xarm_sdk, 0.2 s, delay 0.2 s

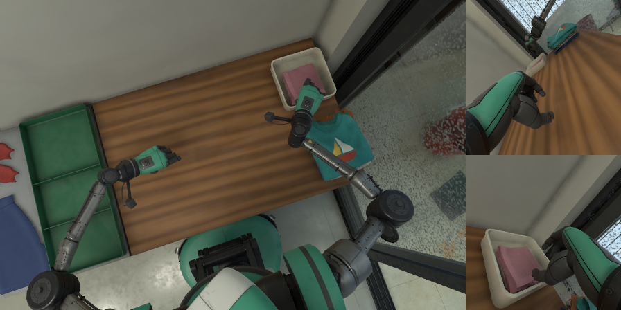R 585 -453 115, 44 -32 -84, 63 -55 54, 29, tips 15 16 125, 15 78 125, 7 43 74, -10 40 66, -21 39 60. L 498 61 94, 9 -40 -91, -5 91 -41, 21, tips 15 -21 125, 15 -72 125, 6 -43 75, -10 -40 66, -22 -39 60. Base. Camera 284 -84 1164, 16 -6 -99, -32 -95 0
right.set_servo_cartesian([584.6, -453.3, 115.1, 147.0, -2.2, 50.1])
right.set_gripper_position(260)
right.move_thumb(15.0, 16.1, 124.6)
right.move_index(15.1, 77.6, 125.2)
right.move_middle(6.5, 43.2, 74.0)
right.move_ring(-9.8, 40.2, 65.9)
right.move_little(-21.4, 39.0, 59.5)
left.set_servo_cartesian([497.9, 61.2, 94.0, -156.0, 3.5, -175.6])
left.set_gripper_position(190)
left.move_thumb(15.1, -21.3, 124.5)
left.move_index(15.1, -72.4, 125.3)
left.move_middle(6.0, -43.1, 74.6)
left.move_ring(-9.5, -39.8, 65.8)
left.move_little(-21.5, -39.0, 59.5)
base.move(0.0, 0.0, 0.0)

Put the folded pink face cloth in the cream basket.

right.set_servo_cartesian([584.2, -453.8, 133.4, 152.0, -1.4, 49.5])
right.set_gripper_position(258)
right.move_thumb(15.3, 15.5, 124.6)
right.move_index(15.0, 78.0, 125.2)
right.move_middle(5.8, 43.7, 73.7)
right.move_ring(-9.9, 39.8, 65.5)
right.move_little(-20.7, 39.1, 59.0)
left.set_servo_cartesian([497.9, 61.3, 94.0, -156.0, 3.5, -175.6])
left.set_gripper_position(194)
left.move_thumb(15.2, -20.7, 124.8)
left.move_index(15.0, -71.9, 125.3)
left.move_middle(6.0, -43.1, 74.7)
left.move_little(-20.6, -39.1, 59.4)
